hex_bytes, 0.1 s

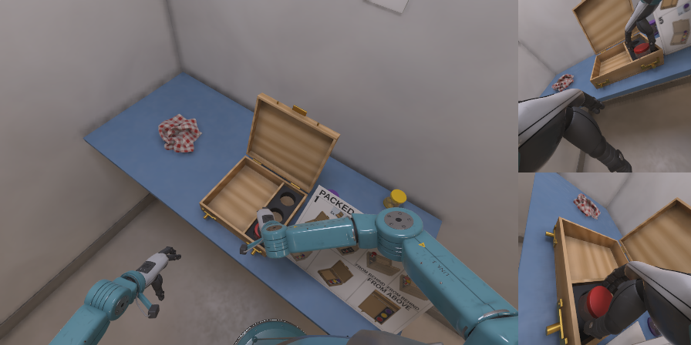R 59 845 316, 1 100 -1, -8 1 100, 69, tips 15 5 124, 21 88 125, 4 89 126. L -219 829 164, 16 98 -6, -20 -3 -98, 96, tips 15 12 123, 21 -106 124, 4 -106 125. Base. Camera 922, 5 84 54, 100 -6 0

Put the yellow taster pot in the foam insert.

7F580372C8008007F23527FF7CF800800832800800832800800800800800800800000800800800800800800800800800800800800
